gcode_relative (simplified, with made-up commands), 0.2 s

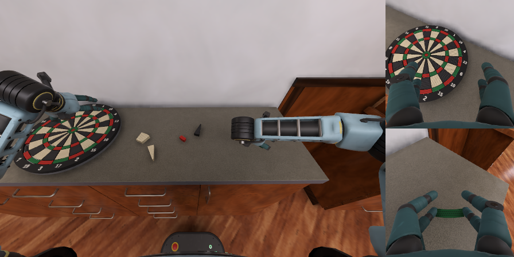R 482 -294 88, 38 -65 -66, -80 -59 13, 42, tips 19 -29 131, 19 29 131, -19 32 131, -19 -32 131. L 510 435 218, 61 35 -71, 50 -87 0, 112, tips 19 66 131, 19 -66 131, -19 -66 131, -19 66 131. Base. Head 0 47. Camera 133 1 522, 68 0 -73, 0 -100 0

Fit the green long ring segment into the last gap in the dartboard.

T1 G91 G1 X0.0 Y-0.8 Z-0.2 A0.0 B0.0 C0.0 S42.3
T1 M100 (middle) 0.0 -1.0 0.0
T1 M100 (ring) 0.0 1.1 -1.0
T2 G91 G1 X-0.1 Y-0.7 Z0.3
M100 (base) 0.0 2.3 0.0
